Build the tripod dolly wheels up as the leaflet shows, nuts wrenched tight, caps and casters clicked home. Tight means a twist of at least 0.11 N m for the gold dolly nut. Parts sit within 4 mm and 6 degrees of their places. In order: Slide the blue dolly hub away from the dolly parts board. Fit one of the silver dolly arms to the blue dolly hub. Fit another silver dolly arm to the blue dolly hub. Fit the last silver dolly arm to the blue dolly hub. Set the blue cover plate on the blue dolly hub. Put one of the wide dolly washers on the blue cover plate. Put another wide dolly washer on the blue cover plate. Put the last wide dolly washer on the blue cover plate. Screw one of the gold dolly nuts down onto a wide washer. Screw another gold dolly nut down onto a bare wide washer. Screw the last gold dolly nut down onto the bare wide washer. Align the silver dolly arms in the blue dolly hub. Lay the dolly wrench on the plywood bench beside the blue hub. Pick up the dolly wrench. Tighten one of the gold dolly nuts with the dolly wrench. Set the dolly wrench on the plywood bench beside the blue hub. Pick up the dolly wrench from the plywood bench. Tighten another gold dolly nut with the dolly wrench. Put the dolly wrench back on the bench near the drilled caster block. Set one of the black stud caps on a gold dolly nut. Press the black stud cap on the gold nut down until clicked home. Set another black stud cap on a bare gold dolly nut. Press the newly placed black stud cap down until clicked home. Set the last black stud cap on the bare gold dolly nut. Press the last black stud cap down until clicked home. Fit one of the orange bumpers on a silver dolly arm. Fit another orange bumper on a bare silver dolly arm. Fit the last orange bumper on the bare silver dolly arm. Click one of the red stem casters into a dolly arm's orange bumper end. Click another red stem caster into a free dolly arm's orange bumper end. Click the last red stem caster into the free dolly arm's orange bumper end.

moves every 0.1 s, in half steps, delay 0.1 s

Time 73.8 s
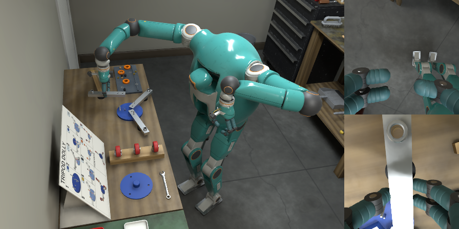C541 R427772599499600501498499600022t500480645i512519646m488519646e456710668 L564741506500600500439500579026t500523629i512479631m488479631e636689489

R505520497
hold
hold
hold
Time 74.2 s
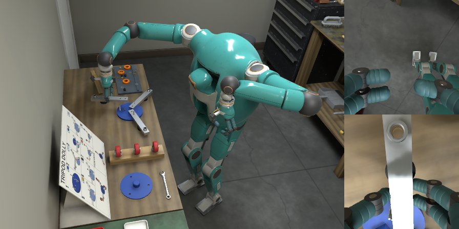C541 R430776597500600500500500600022t500480645i512519646m488519646e456712667 L564741506500600500439500579026t500523629i512479631m488479631e636689489

R500502487
R498508474
R499510470503500499500
R500506475
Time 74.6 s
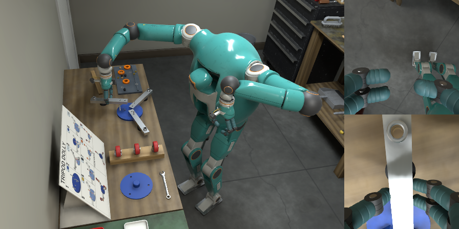C541 R429778593500600500500500600022t500480645i512519646m488519646e456713664 L564741506500600500439500579026t500523629i512479631m488479631e636689489

R501502484
hold
hold
hold
hold
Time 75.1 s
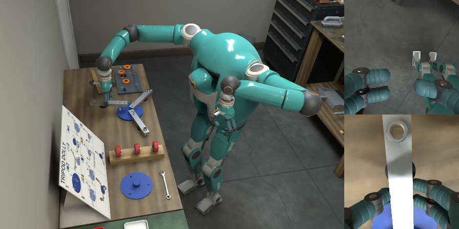C541 R429779591500600501500499600022t500480645i512519646m488519646e456714660 L564741506500600500439500579026t500523629i512479631m488479631e636689489

R500504500
R499508502
R499510502
R500508500
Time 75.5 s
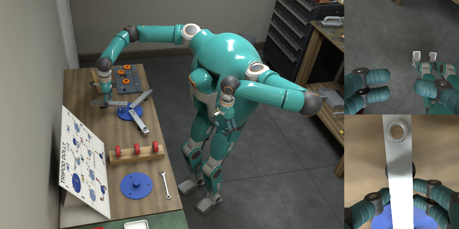C541 R429780591500600501500499600022t500480645i512519646m488519646e456715660 L564741506500600500439500579026t500523629i512479631m488479631e636689489

R500510500
R500510500
R500510500
R500510500
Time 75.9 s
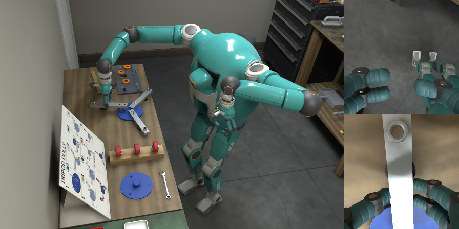C541 R429782591500600501500499600022t500480645i512519646m488519646e456716660 L564741506500600500439500579026t500523629i512479631m488479631e636689489

R500510500
R500510500
R500510500
R500510500
